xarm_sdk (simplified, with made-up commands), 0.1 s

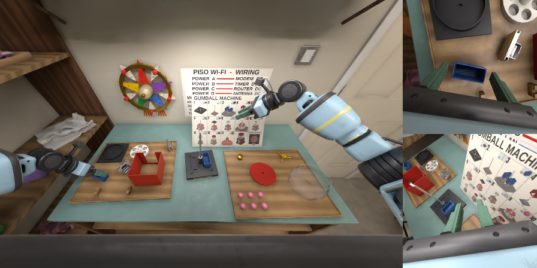R 612 -172 273, 35 63 -70, 87 -49 0, 29. L 451 498 59, 32 -11 -94, -30 -95 0, 87. Base. Head 0 44. Camera 120 0 628, 72 0 -70, 0 -100 0
right.set_servo_cartesian([611.6, -172.3, 273.1, -179.7, -45.8, 60.4])
right.set_gripper_position(226)
left.set_servo_cartesian([450.9, 498.5, 58.8, 179.8, -20.0, -17.6])
left.set_gripper_position(671)
base.move(0.0, 0.0, 0.0)
head.move(0.0, 44.1)

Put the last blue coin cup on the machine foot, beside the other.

right.set_servo_cartesian([611.5, -172.3, 273.4, -179.7, -45.8, 60.5])
left.set_servo_cartesian([452.2, 497.9, 39.6, 179.9, -20.1, -17.7])
base.move(0.1, 0.0, 0.0)
